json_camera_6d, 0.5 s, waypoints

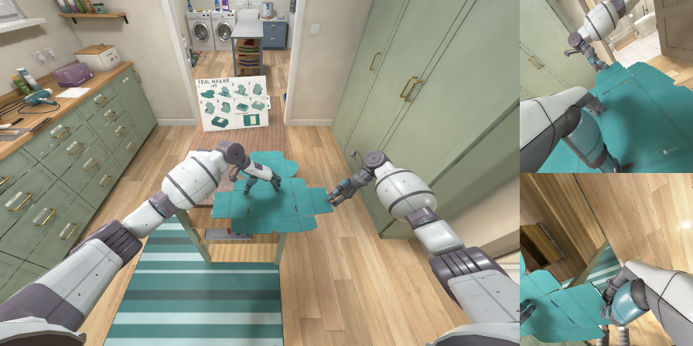R 304 118 825, -86 45 -23, 12 63 77, 0, tips 21 48 153, 30 66 154, 6 66 154. L 7 77 848, -1 68 73, -99 11 -11, 119, tips 21 14 152, 30 -130 153, 6 -130 154. Base. Head 0 47. Camera 1546, 0 -68 -73
{"right": {"position": [0.304, 0.118, 0.825], "rotation": [-0.492, -0.631, 0.600, 0.123, 0.632, 0.765], "gripper": 0.000, "thumb": [0.021, 0.048, 0.153], "index": [0.030, 0.066, 0.154], "middle": [0.006, 0.066, 0.154]}, "left": {"position": [0.007, 0.077, 0.848], "rotation": [0.153, 0.725, -0.671, -0.988, 0.108, -0.108], "gripper": 0.119, "thumb": [0.021, 0.014, 0.152], "index": [0.030, -0.130, 0.153], "middle": [0.006, -0.130, 0.154]}, "base": [0.000, 0.000, 0.000], "head": [0.001, 0.821]}

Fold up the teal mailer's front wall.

{"right": {"position": [0.304, 0.119, 0.825], "rotation": [-0.494, -0.631, 0.599, 0.122, 0.632, 0.766], "gripper": 0.000, "thumb": [0.021, 0.063, 0.148], "index": [0.030, 0.057, 0.151], "middle": [0.006, 0.062, 0.152]}, "left": {"position": [0.006, 0.082, 0.853], "rotation": [0.153, 0.726, -0.671, -0.988, 0.105, -0.112], "gripper": 0.119, "thumb": [0.022, 0.014, 0.152], "index": [0.030, -0.130, 0.154], "middle": [0.006, -0.130, 0.155]}, "base": [0.000, 0.000, 0.000], "head": [0.000, 0.821]}
